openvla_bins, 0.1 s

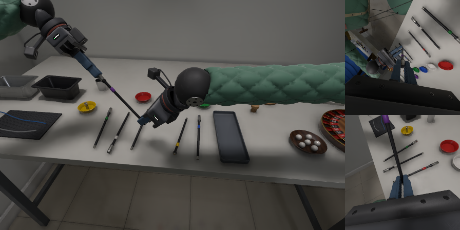R -88 14 559, -65 37 66, 38 -59 71, 7. L -214 -118 518, 65 72 25, -16 -19 97, 11. Camera 463, 0 -77 -64

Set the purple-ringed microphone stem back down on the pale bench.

128 128 128 128 128 128 0 128 128 128 128 128 128 60
